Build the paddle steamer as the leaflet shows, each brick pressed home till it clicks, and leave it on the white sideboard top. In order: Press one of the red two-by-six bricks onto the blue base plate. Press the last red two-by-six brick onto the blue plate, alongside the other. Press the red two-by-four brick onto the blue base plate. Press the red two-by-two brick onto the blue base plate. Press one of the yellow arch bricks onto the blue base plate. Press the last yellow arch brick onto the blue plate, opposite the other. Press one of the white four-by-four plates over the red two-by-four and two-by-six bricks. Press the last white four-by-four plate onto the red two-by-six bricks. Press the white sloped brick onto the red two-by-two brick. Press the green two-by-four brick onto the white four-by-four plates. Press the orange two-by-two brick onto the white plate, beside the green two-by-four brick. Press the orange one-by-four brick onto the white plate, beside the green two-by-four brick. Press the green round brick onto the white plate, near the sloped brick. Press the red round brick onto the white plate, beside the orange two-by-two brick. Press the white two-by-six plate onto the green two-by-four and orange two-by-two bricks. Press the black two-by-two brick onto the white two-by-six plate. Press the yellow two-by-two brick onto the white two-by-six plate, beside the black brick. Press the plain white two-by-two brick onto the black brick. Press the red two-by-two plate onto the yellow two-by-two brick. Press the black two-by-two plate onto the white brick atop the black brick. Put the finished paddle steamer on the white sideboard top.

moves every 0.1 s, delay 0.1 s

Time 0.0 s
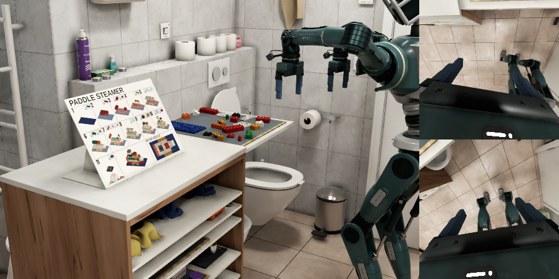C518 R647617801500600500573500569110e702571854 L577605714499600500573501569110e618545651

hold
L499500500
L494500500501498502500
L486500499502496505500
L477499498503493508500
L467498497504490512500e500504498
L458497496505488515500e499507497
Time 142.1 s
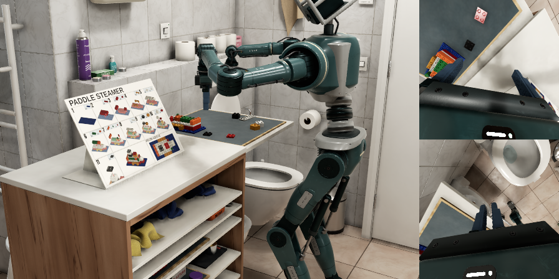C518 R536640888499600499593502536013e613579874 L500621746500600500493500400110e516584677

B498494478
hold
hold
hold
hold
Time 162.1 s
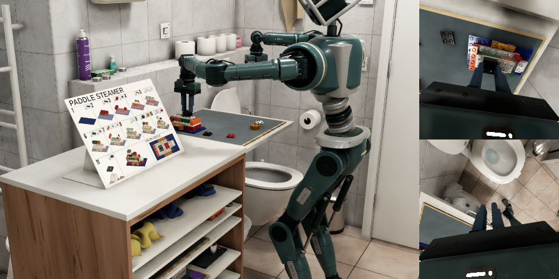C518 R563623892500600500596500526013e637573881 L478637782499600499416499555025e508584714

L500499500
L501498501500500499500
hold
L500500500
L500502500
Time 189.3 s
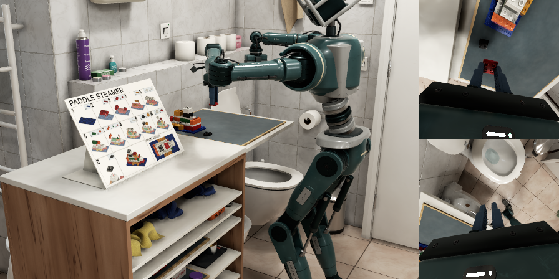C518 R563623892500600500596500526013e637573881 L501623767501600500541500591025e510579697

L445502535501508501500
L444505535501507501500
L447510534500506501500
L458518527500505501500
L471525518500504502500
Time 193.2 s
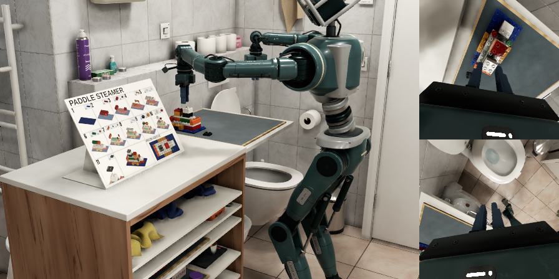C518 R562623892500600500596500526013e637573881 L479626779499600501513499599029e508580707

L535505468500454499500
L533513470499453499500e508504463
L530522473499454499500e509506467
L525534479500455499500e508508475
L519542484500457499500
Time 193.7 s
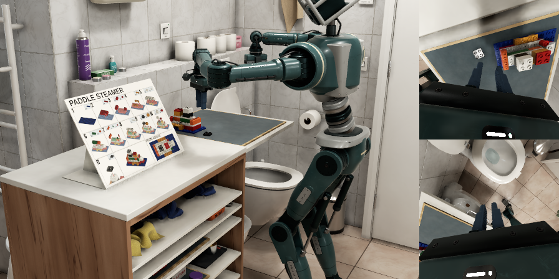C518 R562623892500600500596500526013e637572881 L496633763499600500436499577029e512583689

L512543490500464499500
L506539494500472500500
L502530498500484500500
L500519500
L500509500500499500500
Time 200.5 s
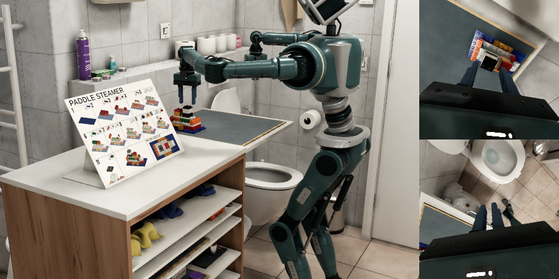C518 R562623892500600500596500526013e637572881 L478627782500600500402500521048e508580715

L494497504500457500500
L493499504500456500500
L493502505500456499500
L494504504500458499500
L495506503500463500500
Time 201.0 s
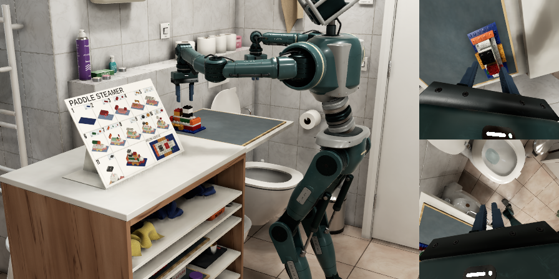C518 R562623892500600500596500526013e637572881 L474627785501600500416501446048e508581719

L497506502500469500500
L499505501500478500500
L499503500500486500500
hold
L500501500
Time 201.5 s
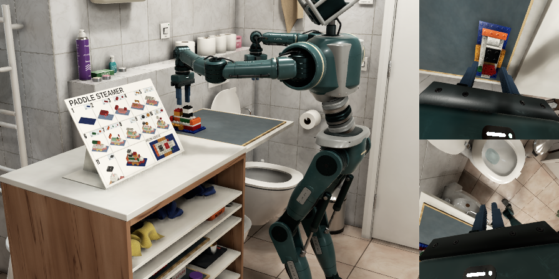C518 R562623892500600500596500526013e637572881 L473629785501600500446501416048e508582720

L500501501500500500500
hold
L500500500
hold
L500501499
L500508500
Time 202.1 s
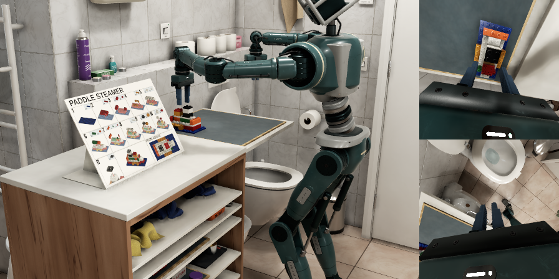C518 R562623892500600500596500526013e637572881 L473629785501600501446501416048e508582720

L500516500
L500524500500500501500
L499527499
L499529499
L499527499500501501500
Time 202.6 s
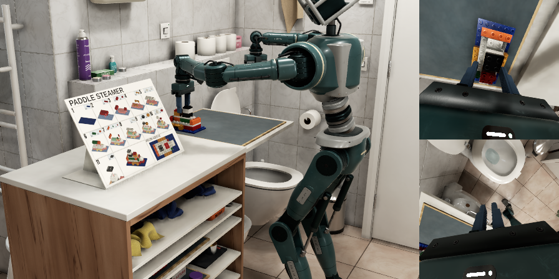C518 R562623892500600500596500526013e637572881 L473641785500600500446500416048e509587719

L500521500
L500513500500500500500
hold
hold
L500500500
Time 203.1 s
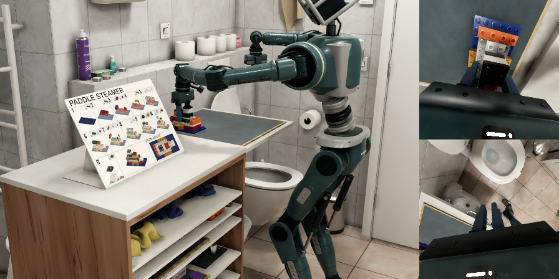C518 R562623892500600500596500526013e637572881 L473647785499600500446500416048e509590719

L500500500500500500460
L500500500500500500460
L500500500500500500460
L500500500500500500462
hold
hold
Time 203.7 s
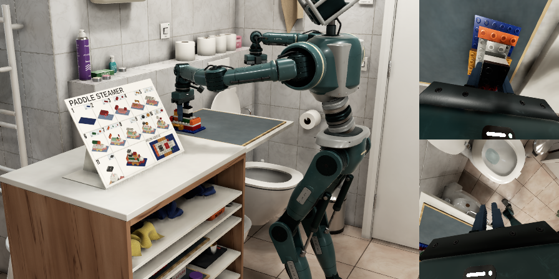C518 R562623892500600500596500526013e637572881 L473647785499600500446500416032e509590719

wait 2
L500494500
L500486499
L497474494
L494468486
L488473474
L484483464
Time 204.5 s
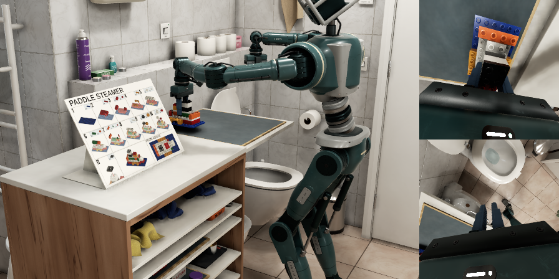C518 R562623892500600500596500526013e637572881 L471637781499600501446500416032e508585715

L481492458
L480495457
L481498457
L481500458499499500500
L481501458
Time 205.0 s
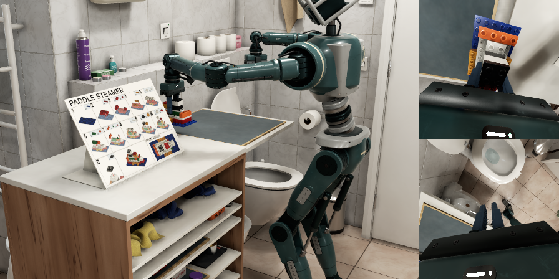C518 R562623892500600500596500526013e637572881 L461634759500600500446500416032e509584701

L481502459
L484505464
L487508472
L493509485
L498508495
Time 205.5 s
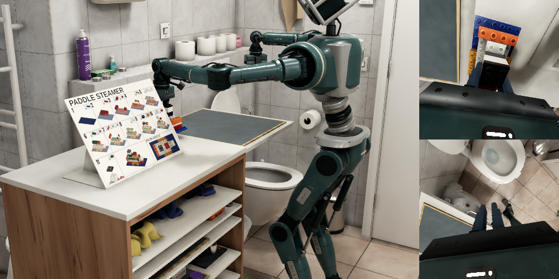C518 R562623892500600500596500526013e637572881 L453637741500600500446500416032e511584694

L500505500500500500500
L500502500
hold
hold
hold
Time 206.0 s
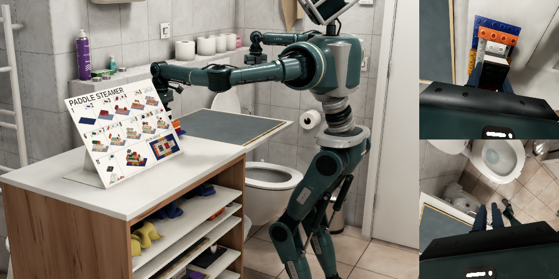C518 R562623892500600500596500526013e637572881 L453639741500600500446500416032e511585694

hold
L500500500
L500501500
L500503500
L500504500
L500505500
L501505501
L501504501
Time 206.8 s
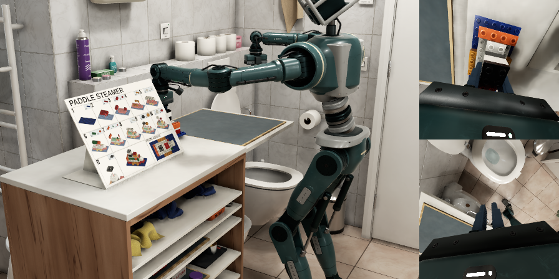C518 R562623892500600500596500526013e637572881 L453641741500600500446500416032e511586694

L500504500
L500504500
L500504500
L500503501
L500504500
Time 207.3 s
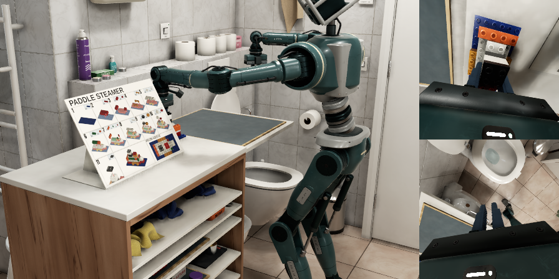C518 R562623892500600500596500526013e637572881 L453643741499600500446500416032e511587694

L500505500
L500500500
hold
hold
hold
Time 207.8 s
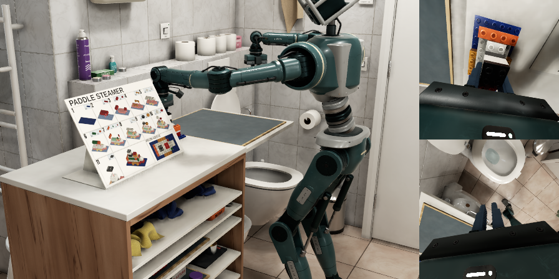C518 R562623892500600500596500526013e637572881 L453643741499600500446500416032e511587694

hold
hold
L500500499
L500500499500500499516
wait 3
L500499500
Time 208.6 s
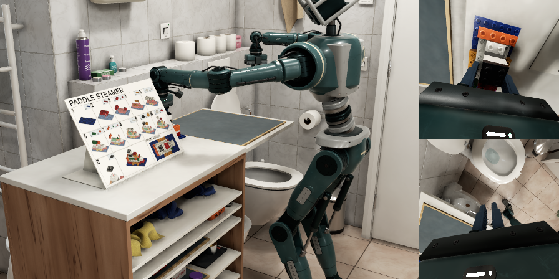C518 R562623892500600500596500526013e637572881 L453643741500600500446501416048e511587694

L500494500
L500486500
L500473500
L500462500
L500456500
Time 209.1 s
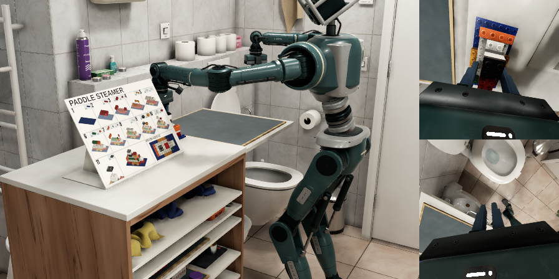C518 R562623892500600500596500526013e637572881 L453636741500600500446501416048e511583694

L501454499499499500500
L504454497
L509456493
L518466485
L526478478
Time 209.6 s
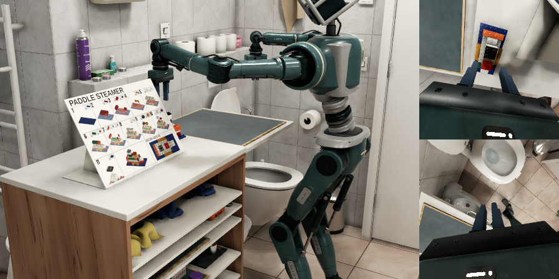C518 R562623892500600500596500526013e637572881 L456612739500600500447500415048e512575691

L528490477
L525497480
L518500486
L512501491
L506501496
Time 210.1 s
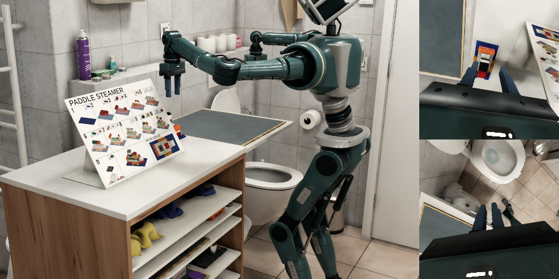C518 R563623892500600500596500526013e637572881 L468608729500600500447500415048e517576677

hold
L500500500
hold
hold
hold
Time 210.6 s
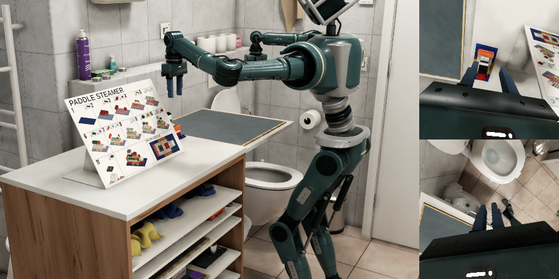C518 R562623892500600500596500526013e637572881 L468608728500600500447500415048e517576677

hold
hold
hold
hold
hold
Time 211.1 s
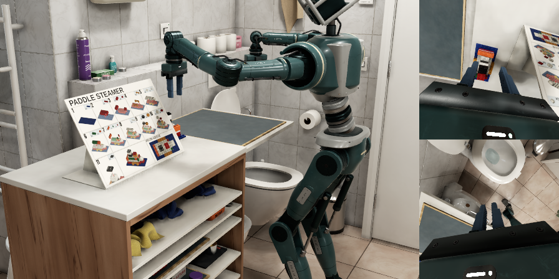C518 R562623892500600500596500526013e637572881 L468608728500600500447500415048e517576677

done
